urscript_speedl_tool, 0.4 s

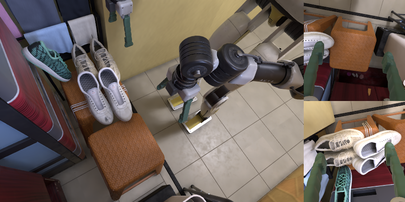R -49 601 573, 0 100 0, 51 0 -86, 124. L 145 606 280, 0 100 0, 51 0 -86, 124. Camera 1064, 11 90 42, 99 -12 0

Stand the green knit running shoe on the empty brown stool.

speedl(in_tool([-0.017, -0.009, 0.009, 0.02, -0.04, 0.01]), a=5) # right
rq_move(0) # right
speedl(in_tool([0.000, 0.000, 0.000, 0.00, 0.00, 0.00]), a=5) # left
rq_move(0) # left
